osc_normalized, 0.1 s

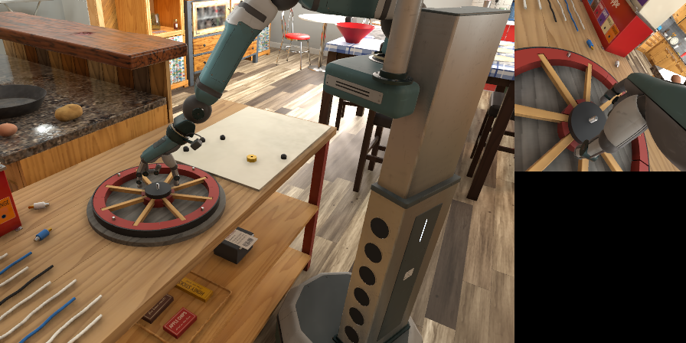R 308 609 67, -1 1 -100, 42 91 1, 56, tips 15 -2 124, 15 95 125, 6 43 73. Base. Camera -560 927 617, 69 -53 -49, -58 -81 5

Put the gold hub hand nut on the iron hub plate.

[0.017, -0.096, 0.061, 0.017, 0.015, -0.033, 0.22, 0.000, 0.000, 0.000, 0.000, 0.000, 0.000, 0.000, 0.000, 0.000, 0.000, 0.000, 0.000]
